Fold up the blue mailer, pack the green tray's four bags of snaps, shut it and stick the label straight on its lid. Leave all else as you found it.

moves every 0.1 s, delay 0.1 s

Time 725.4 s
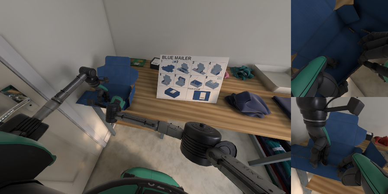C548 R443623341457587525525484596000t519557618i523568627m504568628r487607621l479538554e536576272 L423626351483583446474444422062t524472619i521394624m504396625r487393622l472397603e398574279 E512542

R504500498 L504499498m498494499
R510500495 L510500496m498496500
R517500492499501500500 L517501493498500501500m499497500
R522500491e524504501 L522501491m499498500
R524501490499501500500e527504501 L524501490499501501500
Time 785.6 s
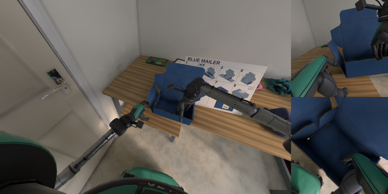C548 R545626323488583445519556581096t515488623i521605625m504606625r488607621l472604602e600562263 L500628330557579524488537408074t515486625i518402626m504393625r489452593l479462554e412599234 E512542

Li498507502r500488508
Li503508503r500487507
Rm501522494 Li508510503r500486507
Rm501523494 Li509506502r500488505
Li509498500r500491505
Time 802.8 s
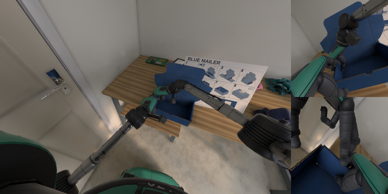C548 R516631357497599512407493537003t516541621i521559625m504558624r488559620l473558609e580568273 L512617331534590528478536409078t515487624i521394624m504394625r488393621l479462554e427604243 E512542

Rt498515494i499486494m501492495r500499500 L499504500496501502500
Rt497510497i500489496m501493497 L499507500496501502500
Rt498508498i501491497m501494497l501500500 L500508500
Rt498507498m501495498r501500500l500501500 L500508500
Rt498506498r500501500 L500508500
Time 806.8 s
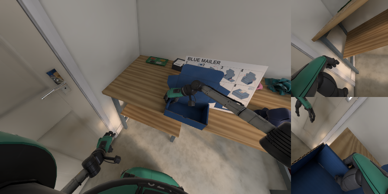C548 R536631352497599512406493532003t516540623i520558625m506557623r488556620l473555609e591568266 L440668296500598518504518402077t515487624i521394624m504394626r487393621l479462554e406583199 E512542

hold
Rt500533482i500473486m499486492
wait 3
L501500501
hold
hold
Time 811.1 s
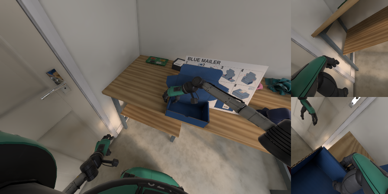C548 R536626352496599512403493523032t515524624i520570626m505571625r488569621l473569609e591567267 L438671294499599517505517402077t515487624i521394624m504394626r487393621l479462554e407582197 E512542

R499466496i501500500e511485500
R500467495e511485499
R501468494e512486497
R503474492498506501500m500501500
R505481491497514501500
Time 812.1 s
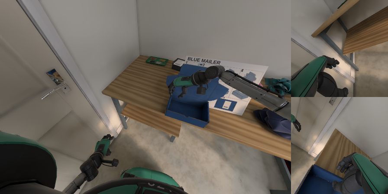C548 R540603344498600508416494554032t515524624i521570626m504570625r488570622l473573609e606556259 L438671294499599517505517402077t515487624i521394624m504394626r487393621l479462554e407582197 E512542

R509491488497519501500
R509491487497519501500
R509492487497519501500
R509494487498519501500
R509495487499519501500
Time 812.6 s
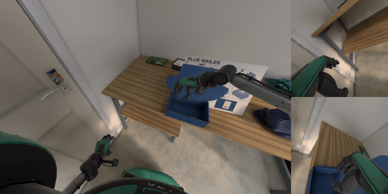C548 R544598337498600504439495579032t515524624i521570626m504570625r488570622l473573609e612553251 L438671294499599517505517402077t515487624i521394624m504394626r487393621l479462554e407582197 E512542

R508496487500519501500
R508497487501519500500e508495487
R508499486501519500500
R508499487501519501500
R508500487501519501500
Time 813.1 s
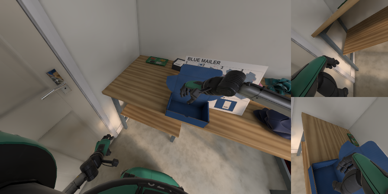C548 R548597331499600506466494594032t515524624i521570626m504570625r488570622l473573609e616551244 L438671294499599517505517402077t515487624i521394624m504394626r487393621l479462554e407582197 E512542

R509500487502519500500
R509501486502519500500
R507501487502517500500
R504500492501511500500
hold
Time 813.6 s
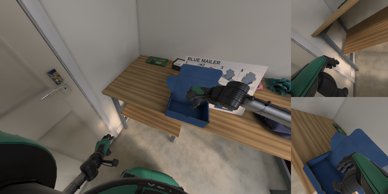C548 R553597324500599510499490599032t515524624i521570626m504570625r488570622l473573609e618553239 L438671294499599517505517402077t515487624i521394624m504394626r487393621l479462554e407583197 E512542

hold
R500500500
hold
Re498509498
Re495521495
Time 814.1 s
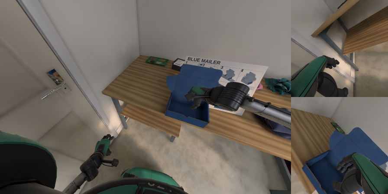C548 R553597324501599510503490599032t515524624i521570626m504570625r488570622l473573609e618553239 L438671294499599517505517402077t515487624i521394624m504394626r487393621l479462554e407583197 E512542

Re492529494
Re489531494
R501501500e487532493
Re484533493
Re480535493
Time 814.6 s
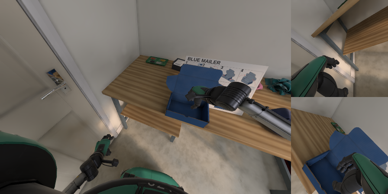C548 R553597324500599510503490599032t515524624i521570626m504570625r488570622l473573609e613566236 L438671294499599517505517402077t515487624i521394624m504394626r487393621l479462554e407582197 E512542

Re476536493
R501501499e473536493
Re469536494
Re464535495
R500500500e459533496
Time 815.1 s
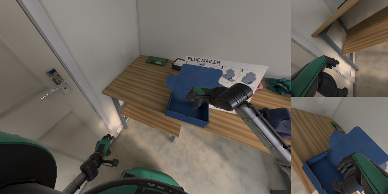C548 R553597324500599511503489599032t515524624i521570626m504570625r488570622l473573609e601585232 L438671294499599517505517402077t515487624i521394624m504394626r487393621l479462554e407582197 E512542

Re456530496
Re453527497
R499501499e451523498
R500501499499501500500e454518499
Re471510501
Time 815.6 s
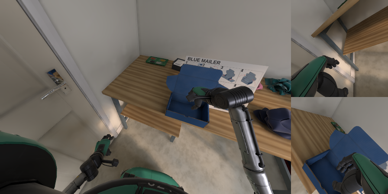C548 R553597324500599511503489599032t515524624i521570626m504570625r488570622l473573609e578600230 L438671294499599517505517402077t515487624i521394624m504394626r487393621l479462554e407582197 E512542

R500500500
hold
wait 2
Rt500499500i500501500
Rt500493502i500509502m500505501r500496498l500499500
Rt500480502i501519502m500516502r500482487l502488496
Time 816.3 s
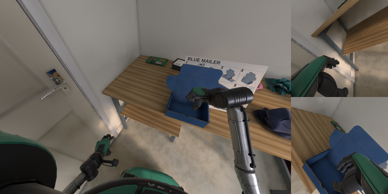C548 R553597324500599510504490599032t515524624i521570626m504570625r488570622l473573609e571602230 L438671294499599517505517402077t515487624i521394624m504394626r487393621l479462554e407582197 E512542

Rt500471499i502529499m501527501r502470466l506472483
Rt500473497i502526497m502529499r502476456l506470465
Rm502520498r502490464l502482460
Rt500492498r500500479l501494473
hold
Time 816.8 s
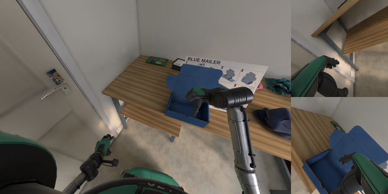C548 R553597324500599510504490599096t515490624i524604625m506604626r490539575l478539574e571602230 L438671294499599517505517402077t515487624i521394624m504394626r487393621l479462554e407582197 E512542

Rr500501496l501500494
Rl500501497
Rl500501497
B500500501
B499500506
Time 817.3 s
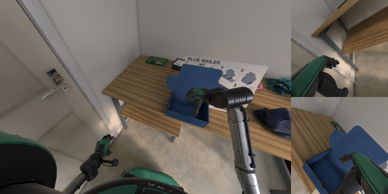C548 R553597324500599510504490599096t515488623i524606624m506606625r490540566l478539560e571602230 L438671294499599517505517402077t515487624i521394624m504394626r487393621l479462554e407582197 E512542

B499500513
B498500521
B498500529
B497499537
B497499544
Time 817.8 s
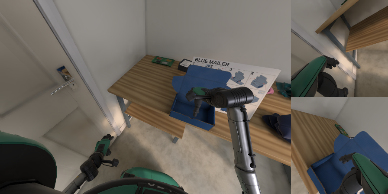C548 R553597324500599510504490599096t515488623i524606624m506606625r490540566l478539560e571602229 L438671294499599517505517402077t515487624i521394624m504394626r487393621l479462554e407582199 E512542

B496499551
B495500558
B494499564
B494499569
B494499573
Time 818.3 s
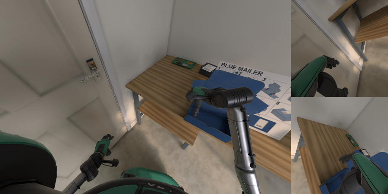C548 R553597324500599510504490599096t515488623i524606624m506606625r490540566l478539560e571602228 L438671294499599517505517402077t515487624i521394624m504394626r487393621l479462554e407582200 E512542

B494499577
B493499581
B493499584
B493499586
B493498588
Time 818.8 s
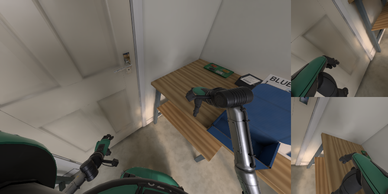C548 R553597324500599510504490599096t515488623i524606624m506606625r490540566l478539560e571602228 L438671294499599517505517402077t515487624i521394624m504394626r487393621l479462554e407582200 E512542

B493499588
B493499588
B493499586
B493499585
B493499582
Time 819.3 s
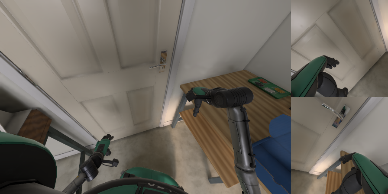C548 R553597324500599510504490599096t515488623i524606624m506606625r490540566l478539560e571602228 L438671294499599517505517402077t515487624i521394624m504394626r487393621l479462554e407582200 E512542

B493499579
B494499575
B494499570
B495499565
B495499559
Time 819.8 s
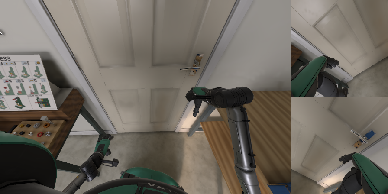C548 R553597323500599510504490599096t515488623i524606624m506606625r490540566l478539560e571602229 L438671294499599517505517402077t515487624i521394624m504394626r487393621l479462554e407582200 E512542

B496499553
B496499546
B497500539
B497500531
B498500523
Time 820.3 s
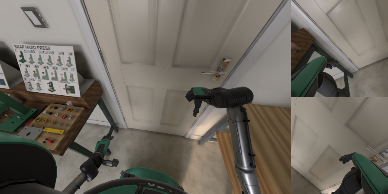C548 R553597324500599510504490599096t515488623i524606624m506606625r490540566l478539560e571602229 L438671294499598517505517402077t515487624i521394624m504394626r487393621l479462554e407582198 E512542

B499500515
B499500507
hold
hold
hold
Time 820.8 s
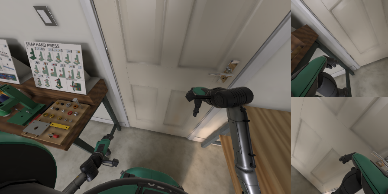C548 R553597324500599510504490599096t515488623i524606624m506606625r490540566l478539560e571602230 L438671294499599517505517402077t515487624i521394624m504394626r487393621l479462554e407582197 E512542

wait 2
E506501
E525502
E556505
E590508
E620512
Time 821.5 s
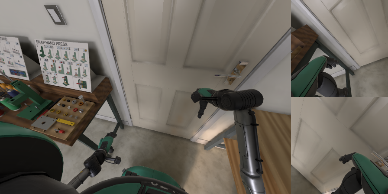C548 R561597319501599510512490599096t515488623i524606624m506606625r490540566l478539560e571602224 L443671299501599517497517402077t515487624i521394624m504394626r487393621l479462554e405582205 E517543

E641514
E650515
E646514
E628512
E600509
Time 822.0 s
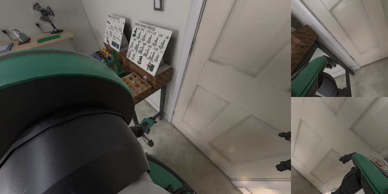C550 R605596258507599507572490568096t515488623i524606624m506606625r490540566l478539560e552601179 L502670318512599513435517426077t515487624i521394624m504394626r487393621l479462554e412582270 E557547

E564506
hold
hold
hold
hold
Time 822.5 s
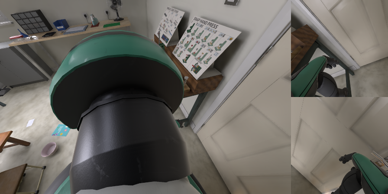C550 R609596219509599504592490539096t515488623i524606624m506606625r490540566l478539560e531601163 L533670311515599508413517454077t515487624i521394624m504394626r487393621l479462554e433581298 E577549

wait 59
E499500
E490499
E469498
E441496
E409494
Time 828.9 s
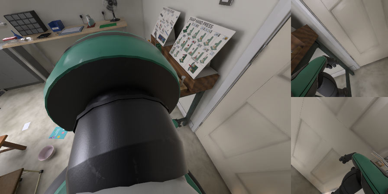C550 R609596225509599505589490544096t515488623i524606624m506606625r490540566l478539560e535601165 L528670313515599509416517449077t515487624i521394624m504394626r487393621l479462554e429581294 E574548

E381492
E357491
E340490
E331489
E330489
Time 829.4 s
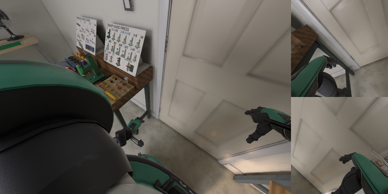C550 R587596295504599509542490590096t515488623i524606624m506606625r490540566l478539560e566601202 L469670313506599516466517407077t515487624i521394624m504394626r487393621l479462554e403581236 E535546

E337490
E352491
E374492
E402493
E435496
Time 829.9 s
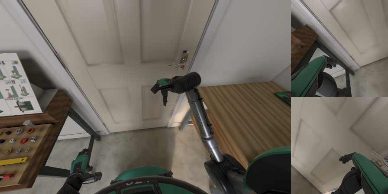C549 R512597338496599509466490593096t515488623i524606624m506606625r490540566l478539560e564602258 L417671266493599516542517411077t515487624i521394624m504394626r487393621l479462554e425582165 E490543

hold
hold
hold
hold
hold
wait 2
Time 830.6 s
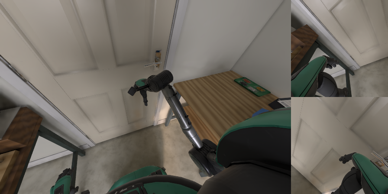C548 R493597338495599509450490586096t515488623i524606624m506606625r490540566l478539560e558603268 L411671252490599514557517420077t515487624i521394624m504394626r487393621l479462554e437583154 E480542

hold
R501500501
R507501503499503500500
R517504508498507501500
R530507513498511502500
R544510517497516502500
R557513518496521502500e512503484
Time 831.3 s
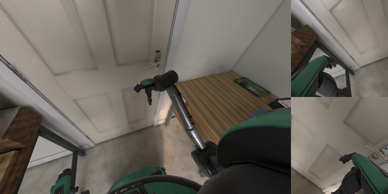C548 R502599342494600507461491592096t515488623i524606624m506606625r490540566l478539560e560603267 L411671252490599514557517420077t515487624i521394624m504394626r487393621l479462554e437583154 E480542

R570515518496524502500e513503480
R583516515497527502500
R594516510497530500500
R601514502498532499500
R606510494499533498500e522497474
